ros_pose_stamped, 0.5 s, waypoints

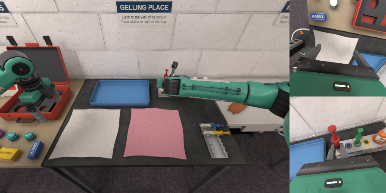R 733 -116 925, 84 -1 -54, -3 -100 -3, 16. L 495 394 966, 0 -1 -100, 100 1 0, 110. Base. Head 0 44. Camera 137 1 1386, 72 0 -70, 0 -100 0
right_pose: {position: {x: 0.7327, y: -0.1155, z: 0.9246}, orientation: {x: -0.876, y: 0.022, z: -0.481, w: 0.007}}
right_gripper: {position: 0.0159}
left_pose: {position: {x: 0.4952, y: 0.3941, z: 0.9656}, orientation: {x: 0.703, y: 0.711, z: -0.002, w: 0.001}}
left_gripper: {position: 0.1100}
base: {forward: 0.0000, left: 0.0000, turn_left: 0.000}
head: {pan: 0.001, tilt: 0.770}

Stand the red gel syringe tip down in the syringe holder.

right_pose: {position: {x: 0.7636, y: -0.1155, z: 0.9124}, orientation: {x: -0.868, y: -0.003, z: -0.496, w: 0.003}}
right_gripper: {position: 0.0113}
left_pose: {position: {x: 0.4951, y: 0.3932, z: 0.9662}, orientation: {x: 0.703, y: 0.711, z: -0.002, w: 0.002}}
base: {forward: 0.0000, left: 0.0004, turn_left: 0.000}
head: {pan: 0.002, tilt: 0.769}
